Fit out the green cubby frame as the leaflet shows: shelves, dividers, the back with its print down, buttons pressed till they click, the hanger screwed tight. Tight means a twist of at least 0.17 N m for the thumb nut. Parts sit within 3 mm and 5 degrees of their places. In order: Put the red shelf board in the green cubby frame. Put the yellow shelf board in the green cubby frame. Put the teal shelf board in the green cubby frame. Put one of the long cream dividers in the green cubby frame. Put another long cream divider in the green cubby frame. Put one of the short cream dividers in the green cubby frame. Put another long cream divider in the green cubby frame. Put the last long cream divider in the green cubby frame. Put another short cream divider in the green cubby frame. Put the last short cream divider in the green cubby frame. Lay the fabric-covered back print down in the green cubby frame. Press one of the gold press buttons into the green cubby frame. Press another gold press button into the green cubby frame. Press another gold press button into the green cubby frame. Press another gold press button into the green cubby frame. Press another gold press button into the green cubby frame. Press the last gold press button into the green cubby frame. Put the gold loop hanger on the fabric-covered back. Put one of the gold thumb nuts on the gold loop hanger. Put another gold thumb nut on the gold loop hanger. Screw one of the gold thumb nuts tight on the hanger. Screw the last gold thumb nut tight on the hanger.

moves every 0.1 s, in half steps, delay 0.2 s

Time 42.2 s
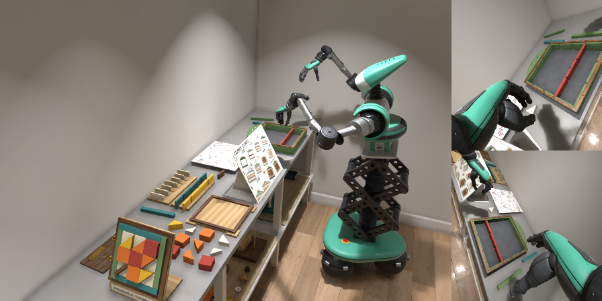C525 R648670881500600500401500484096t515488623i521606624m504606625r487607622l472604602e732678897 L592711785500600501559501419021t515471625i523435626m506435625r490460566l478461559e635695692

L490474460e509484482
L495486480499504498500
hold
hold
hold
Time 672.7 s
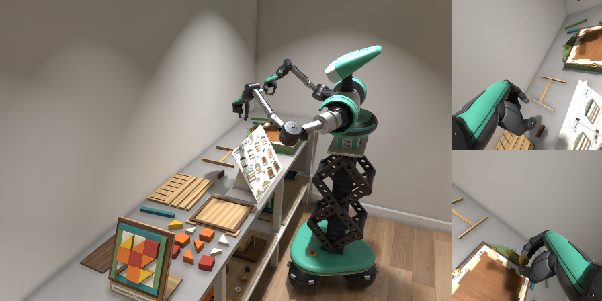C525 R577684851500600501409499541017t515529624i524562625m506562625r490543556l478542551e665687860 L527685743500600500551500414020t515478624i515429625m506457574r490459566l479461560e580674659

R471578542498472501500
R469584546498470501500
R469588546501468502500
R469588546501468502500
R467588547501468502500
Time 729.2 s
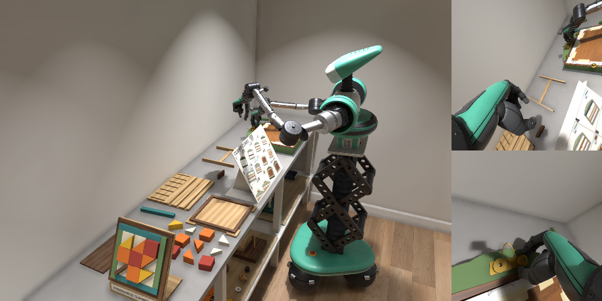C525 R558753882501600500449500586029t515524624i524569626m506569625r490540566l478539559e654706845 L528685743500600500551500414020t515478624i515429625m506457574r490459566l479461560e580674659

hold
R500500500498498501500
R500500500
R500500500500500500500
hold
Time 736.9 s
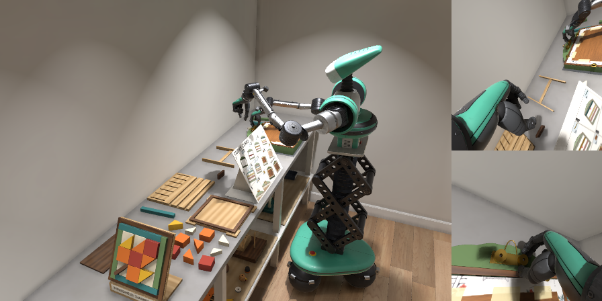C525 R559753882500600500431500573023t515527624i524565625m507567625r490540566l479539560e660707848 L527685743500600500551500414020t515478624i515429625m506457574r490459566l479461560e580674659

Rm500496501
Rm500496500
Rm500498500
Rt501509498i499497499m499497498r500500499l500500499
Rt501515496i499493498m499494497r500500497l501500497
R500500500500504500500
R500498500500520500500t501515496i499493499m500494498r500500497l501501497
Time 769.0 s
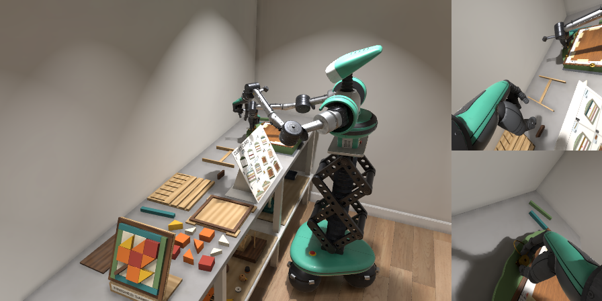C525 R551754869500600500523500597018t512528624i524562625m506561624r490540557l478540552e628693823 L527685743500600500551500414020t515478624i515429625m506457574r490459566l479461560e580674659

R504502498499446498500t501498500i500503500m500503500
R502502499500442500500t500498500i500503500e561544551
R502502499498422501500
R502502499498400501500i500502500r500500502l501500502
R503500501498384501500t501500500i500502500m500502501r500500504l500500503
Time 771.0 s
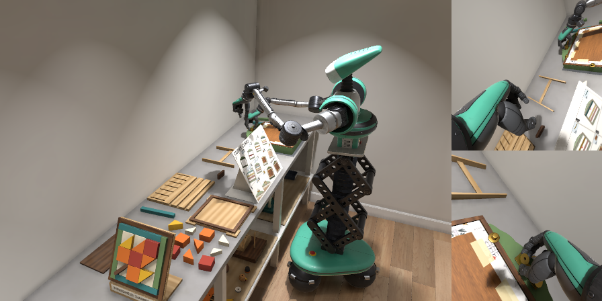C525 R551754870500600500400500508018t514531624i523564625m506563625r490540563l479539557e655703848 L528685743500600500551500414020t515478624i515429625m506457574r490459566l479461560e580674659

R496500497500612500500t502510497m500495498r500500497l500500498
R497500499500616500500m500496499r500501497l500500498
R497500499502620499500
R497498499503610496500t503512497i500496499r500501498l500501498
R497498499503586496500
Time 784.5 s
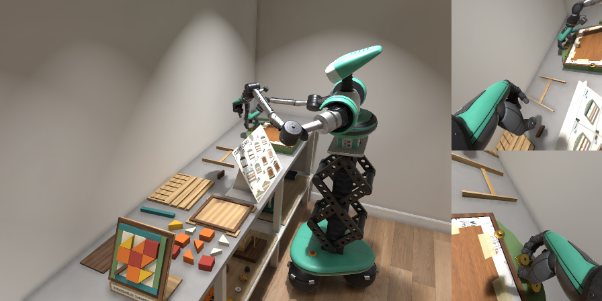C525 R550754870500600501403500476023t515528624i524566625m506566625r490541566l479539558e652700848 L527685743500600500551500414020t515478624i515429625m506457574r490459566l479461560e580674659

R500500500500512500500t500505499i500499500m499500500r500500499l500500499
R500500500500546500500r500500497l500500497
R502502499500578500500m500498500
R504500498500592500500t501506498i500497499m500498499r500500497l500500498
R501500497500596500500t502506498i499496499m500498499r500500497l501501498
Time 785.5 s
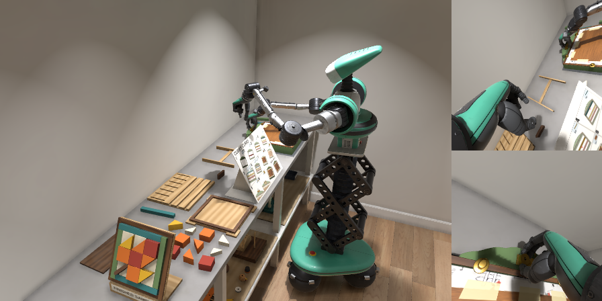C525 R551754870500600499431500573017t514531624i524564625m506562624r490541560l479540554e655706846 L528685743500600500551500414020t515478624i515429625m506457574r490459566l479461560e580674659

R499496498503592496500t503510498l500501498
R498498501504572498500
R498498501502564499500
R501496502501550497500t502505499i500498500m500499500
R500496500501528497500t501500500i500501500m500501500l500500501
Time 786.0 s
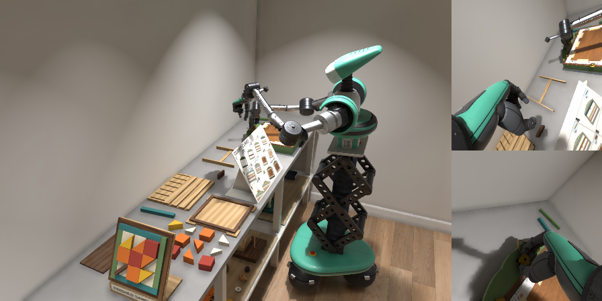C525 R551754869499600500506500600017t513530624i523563625m506562624r490541557l478541551e636701831 L527685743500600500551500414020t515478624i515429625m506457574r490459566l479461560e580674659

R501498502502496499500t501499500i500501500
R501498502500466500500t501499500i500502500m500502500
R505500502499446498500t501498500i500503500m500502500
R504500500499440498500
R502502499500424500500
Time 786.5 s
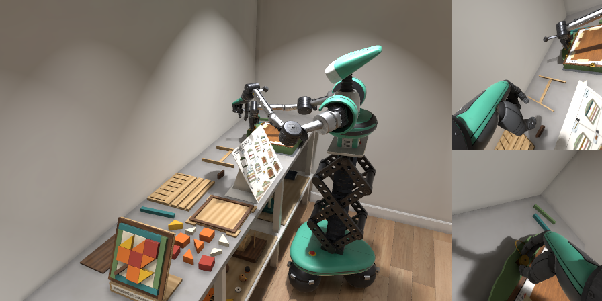C525 R551753869500600500508500600021t514528624i524565625m506564624r490541557l478541552e632698827 L527685743500600500551500414020t515478624i515429625m506457574r490459566l479461560e580674659

R500502500498404501500e584530566
R501502502498388501500t500499500m500501500r500499502l500500502
R503500501498382501500t501499500m500502500r500499506l501497503
R501498502499384503500m500502501l501498504
R499498503499392503500t501499500l500500502e530476537
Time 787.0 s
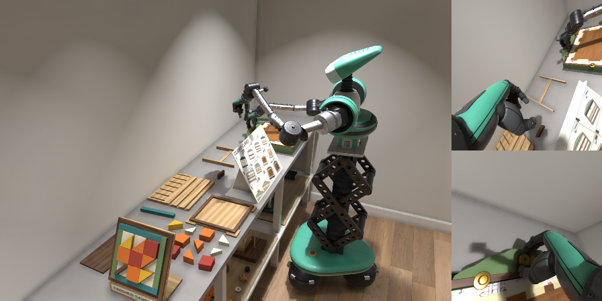C525 R551754869501600501435500576024t514527624i523567625m506566624r490541558l478541553e650707842 L527685743500600500551500414020t515478624i515429625m506457574r490459566l479461560e580674659

R499498503499400503500i500501500r500500502l500500502
R497498504498404501500r500500502l500499502
R497498504496406502500t500501500i500499500m500499500r500500503l501499503
R496496502497432504500t500505500i500495500m500495500
R497498499499468503500
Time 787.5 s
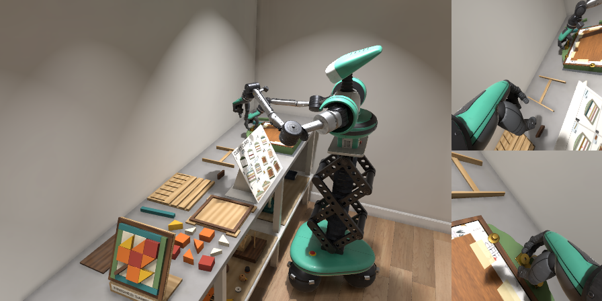C525 R551754870501600501400501496027t515526624i523568625m506567625r490540564l479539557e656702849 L528685743500600500551500414020t515478624i515429625m506457574r490459566l479461560e580674659

R500498500500492500500t500501500i500499500m500499500
Rt501504499i500499499m500500499r500500499
R502500499500526500500t501509497i500497498m500498498r500500497l500501498
R502500499500564500500t501511497i499495499m500496498l501500497
R502500499500588500500i499496499r500500497l501500497
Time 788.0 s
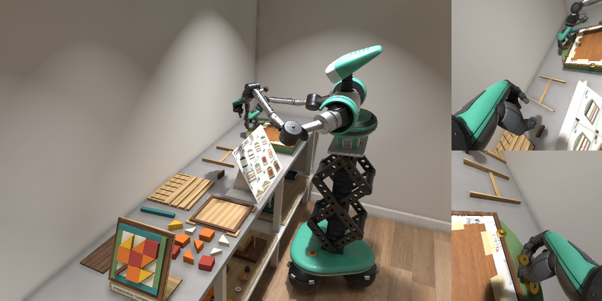C525 R551754870500600500403500474020t515529624i524564625m506564625r490540565l479539559e650699847 L528685743500600500551500414020t515478624i515429625m506457574r490459566l479461560e580674659

R502500499500596500500i499495499m500497499r500500497l501500498
R501500497500598500500t502509498i499494499r500500497l500500498
R501500497500606500500r500500497l500500498
R499500498500614500500m500496499r500500497l500500498
R500500500499618498500
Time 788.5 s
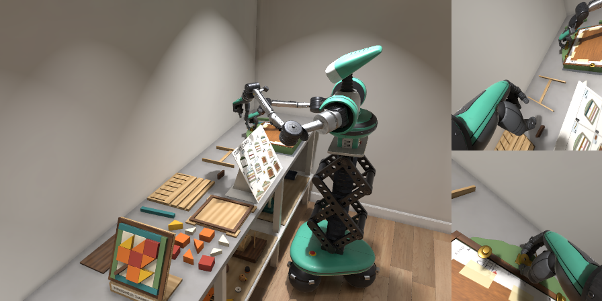C525 R551754870500600500413500549017t514531624i524564625m506562624r491540560l479539555e657704849 L528685743500600500551500414020t515478624i515429625m506457574r490459566l479461560e580674659

R500500500501618497500m500497499r499501498l500501498
R499500498501602497500
R499498498501582497500t504510497l500501499
R500498500501568497500r500501499l500501499
R500498500501560497500t503508498i499497499m500498499
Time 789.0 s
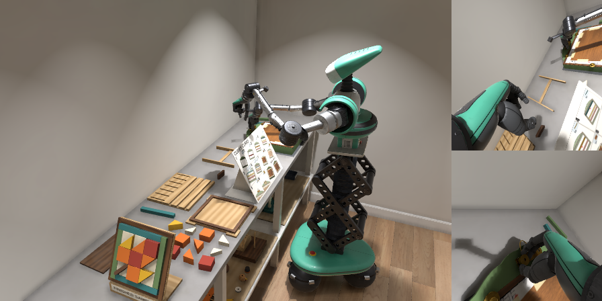C525 R551754869499600500489500599017t513530624i524563625m506562624r490541557l479540552e641704835 L527685743500600500551500414020t515478624i515429625m506457574r490459566l479461560e580674659

R502498499501538497500t501503500i500499500m500499500
R502498499499512498500t500501500i500501500m500501500r500499501l500499501
R500500500499480498500t500499500i500501500m500501500
R503500501500456500500t500498500i500502500m500502500
R504500500500442500500t500498500i500503500m500503500
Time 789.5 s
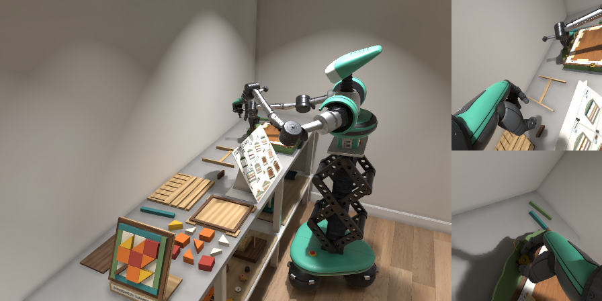C525 R551754869500600500521500598019t513529624i524564625m506563624r490541557l478540552e628694824 L527685743500600500551500414020t515478624i515429625m506457574r490459566l479461560e580674659

R504500500500434500500t500498500
R500502500497414499500e578532563
R500502500497394499500t501499500i500501500m500501500r500500502l501500502
R501502502498382501500l501499504
R501500502499382503500t501500500m500501501r500501504l500499503
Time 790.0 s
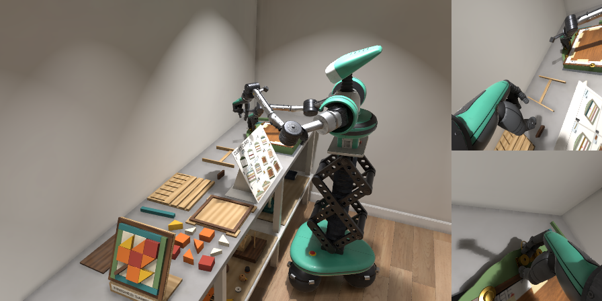C525 R551754869501600500461500592025t513526624i524567625m506566624r490540558l478540552e644705837 L527685743500600500551500414020t515478624i515429625m506457574r490459566l479461560e580674659

R501498502499390503500t501500500m500501501r500500504e543482539
R499498503499398503500m500502501r500500502l500500502
R499498503498402501500r500500502
R497498504496404502500r500500502l501500502
R497496504497416504500t500504500i500496500m500496500r500500503l501500503
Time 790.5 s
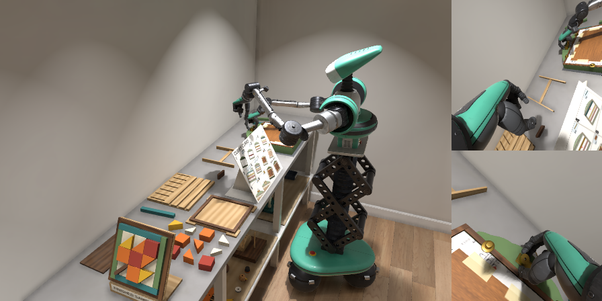C525 R551754869501600501402501521026t514526624i524567625m506568625r490540563l478539557e657704849 L528685743500600500551500414020t515478624i515429625m506457574r490459566l479461560e580674659

R496496502497448504500t500505500i500495500m500495500
R499498498t500505500i500495500m500495500
Rt501503499i500499499m500499499
R502500499500512500500t501508498i499497499m500498499r500500498l500500498
R500500500499546498500t502511497i499495498m500497498r500500497
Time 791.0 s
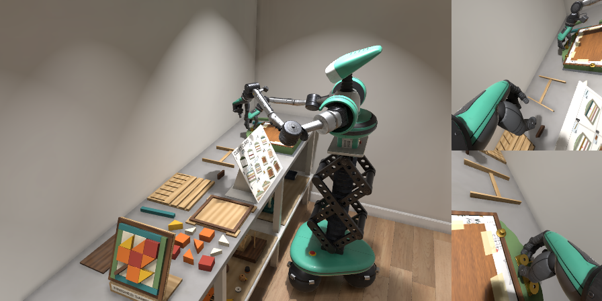C525 R551754870500600500404500473019t514529625i524563626m506563626r490541566l479539560e650699847 L527685743500600500551500414020t515478624i515429625m506457574r490459566l479461560e580674659

R502500499499576498500l501500497
R502500499500592500500t502511497i499494498m500496498r500500497l501501497
R501500497501598502500m500496499r500500497
R501500497502602499500r500500497l500500498
R501500497502610499500r500500497l500500498
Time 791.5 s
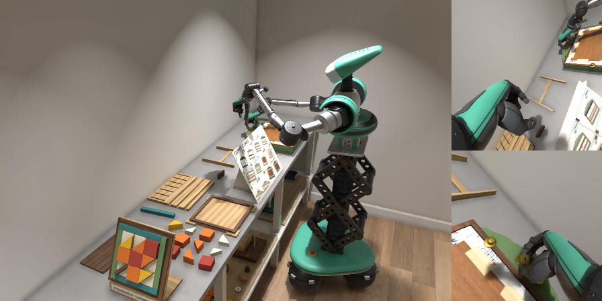C525 R551754870500600500403500525017t514531624i524563625m506562624r490541562l479539556e657703849 L528685743500600500551500414020t515478624i515429625m506457574r490459566l479461560e580674659

R499500498501616497500
R500498500502620499500r500501497l500501498
R500498500502612499500
R500498500501592497500
R498498501501574497500t503511497r499501499l500501499
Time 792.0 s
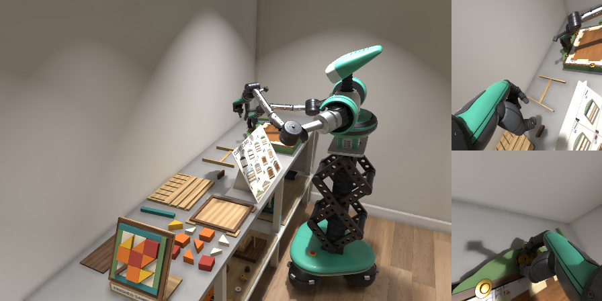C525 R551754869499600500466500594017t514531624i524563625m506562625r490541558l479540553e648705841 L528685743500600500551500414020t515478624i515429625m506457574r490459566l479461560e580674659

R498498501501564497500
R500498500501550497500
Rt504511497i500496499r500501499l500501499
R500498500500508500500
hold
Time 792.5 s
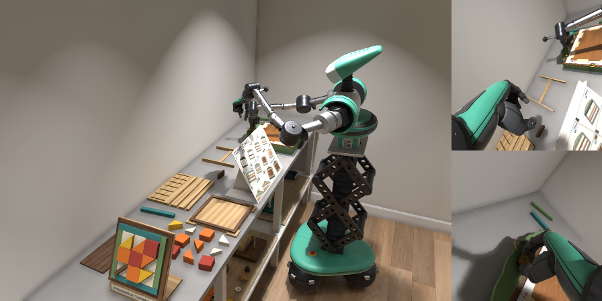C525 R551754869500600500522500598017t513530624i523562625m506562625r490542557l478541552e629695825 L528685743500600500551500414020t515478624i515429625m506457574r490459566l479461560e580674659

hold
R500500500500500500500
hold
Rt505511497
hold
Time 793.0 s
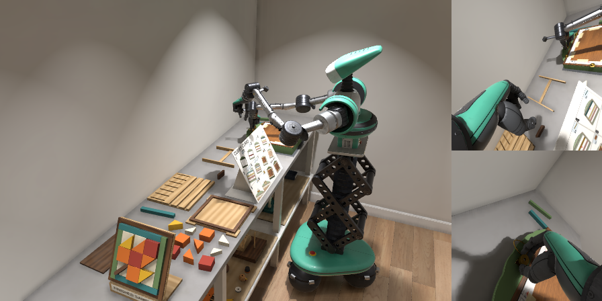C525 R551754869499600500523500597017t513530624i524563625m506562625r490543556l478542551e628693824 L528685743500600500551500414020t515478624i515429625m506457574r490459566l479461560e580674659

Rt504510498i499496499
Rt501504499i500498499m500499499
R500498500499498498500t499500500i500501500m500501500
R499498503499480498500t500499500
R501498502499458498500t500498500i500502500m500502500
R503500501499444498500t500498500i500502500m500502500
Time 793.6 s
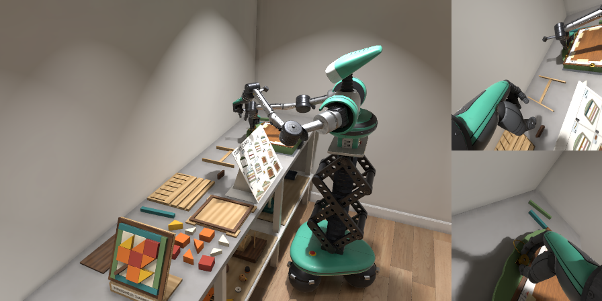C525 R551754869500600501523500597018t513529624i524563625m506562624r490543556l478542551e628694824 L528685743500600500551500414020t515478624i515429625m506457574r490459566l479461560e580674659

R504500500500436500500i500502500m500502500
R502502499498418501500t501499500i500502500m500503500r500499502l500499502
R502502499498398501500t501499500r500499504
R501500502498386501500t501499500r500497505l501498505e583512565
R501500502498382501500t501499500i500501500r500499506l500499503
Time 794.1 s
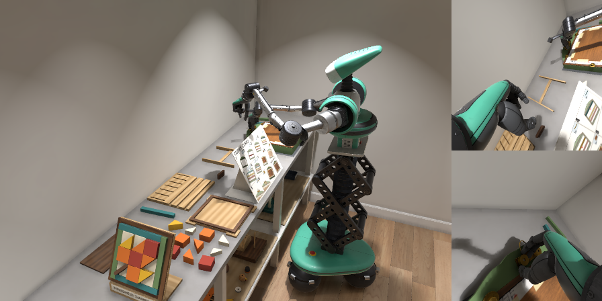C525 R551754869500600501473500596024t513527624i524566625m506565625r490542556l478542551e643705836 L527685743500600500551500414020t515478624i515429625m506457574r490459566l479461560e580674659

R499498503498388501500m500501500l501498504
R498498501499394503500r500501503e522476532
R499498503497400504500r500500502l501499503
R497496504497404504500r500500502
R497496504496412502500t500502500i500499500m500498500l500500502
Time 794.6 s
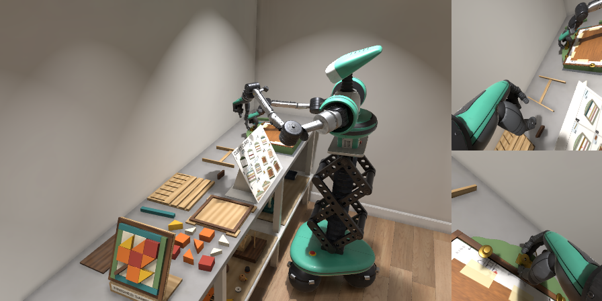C525 R551754869501600501405501532027t515526624i524567625m506568625r490541564l479539557e657704848 L528685743500600500551500414020t515478624i515429625m506457574r490459566l479461560e580674659

R496496502499442503500t500505500i500497500m500496500
hold
Rt500499500i500497500m500496500
Ri500497501m500496501
Ri500497501m500496501
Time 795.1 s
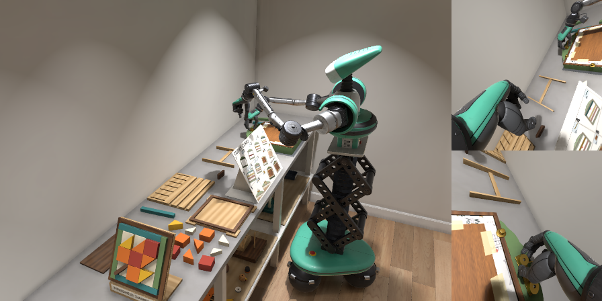C525 R550754870500600501404500473021t515528624i524565625m506564625r490541566l479539560e650699847 L527685743500600500551500414020t515478624i515429625m506457574r490459566l479461560e580674659

Ri499495500m500501500
Rt501505499i499497499m500498499
Rt501512498i499495498m500495498r500500498l500501498
Rt502517496i499492497m500492497r500500497l501500497
Rr500500497l501501497
R500500500500504500500t501516495i498490497m500491497r500500497l501501497
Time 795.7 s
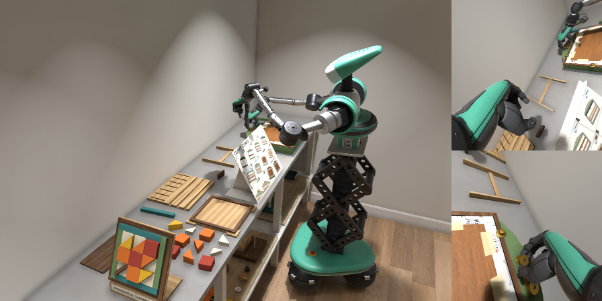C525 R550754870500600501404500474018t515529624i524562626m506561625r490541565l479539559e650699847 L527685743500600500551500414020t515478624i515429625m506457574r490459566l479461560e580674659

R502500499499528498500r500500497
R502500499499556498500r500500497l500500498
R504500498500572500500r500500497l500500498
R504500498500574500500t503519494i498490496m499490495l500500498
R504502498500574500500t503521493i498488496m499489495r500501497l500501498
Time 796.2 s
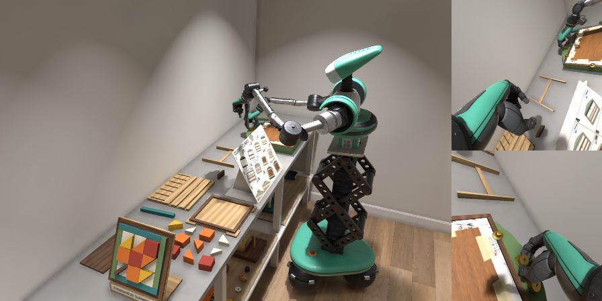C525 R550754870501600500400501492016t514530624i524562625m507560625r490541561l479540555e654701849 L527685743500600500551500414020t515478624i515429625m506457574r490459566l479461560e580674659

R502502499500574500500t504523492i498487495m499488494l500501498
R502500499500574500500
R502500499499570498500r499501499l500501499
R502500499499556498500i497488496
R500500500500494500500
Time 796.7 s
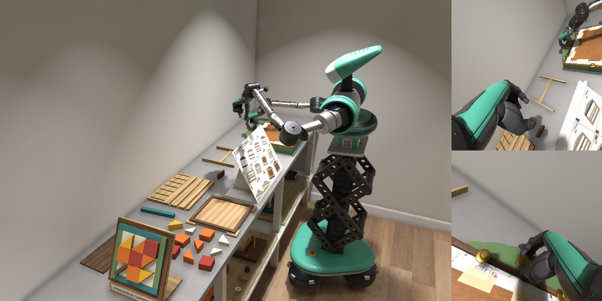C525 R551753870499600500415499553015t514531624i525561625m506560625r490541557l478541552e657705848 L527685743500600500551500414020t515478624i515429625m506457574r490459566l479461560e580674659

hold
hold
hold
hold
Rt503520493i497489496m500491496r500501499
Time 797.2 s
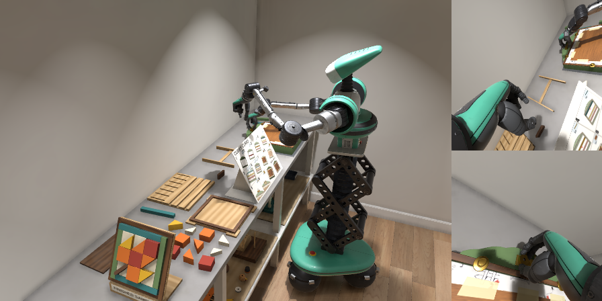C525 R551753870499600500421499561015t515530624i525561625m506559625r490542556l478542551e656705847 L528685743500600500551500414020t515478624i515429625m506457574r490459566l479461560e580674659

Rt501508498i499495499m500496499
Rt500499500i501500500m500501500r500499500
Rt500499500i500501500r500499500
Rt500499500i500502500m500501500
Rt500498500i500502500m500502500
Rt500496500i500505500m500505500r500500501
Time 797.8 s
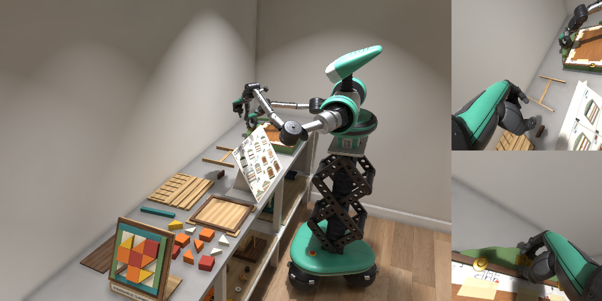C525 R551753870499600500421499561019t515528624i525563626m506561625r490542556l478542551e656705847 L528685743500600500551500414020t515478624i515429625m506457574r490459566l479461560e580674659

Rt500496500i499505500m500508500r500499504l500499501
Rt500498500r500499503l501498505
Rm500503500r500499506l500499504
Rl501498504
Rr500500504l501499504
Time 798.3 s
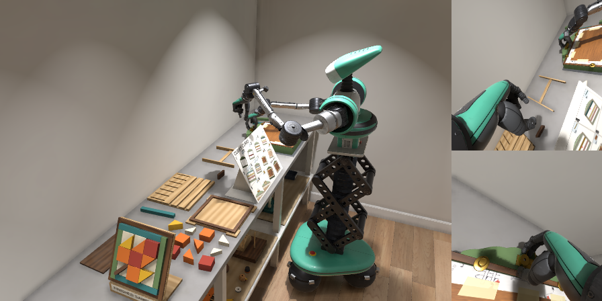C525 R551754870499600500421500561030t515524624i524569626m506569625r490541560l478540554e656705847 L527685743500600500551500414020t515478624i515429625m506457574r490459566l479461560e580674659

Rr500500502l501499504
Rr500500502l500500502
Rr500500502l500500501
hold
Rt500504500i500494500m500496500
hold
Rt500504500i500493499m500495500
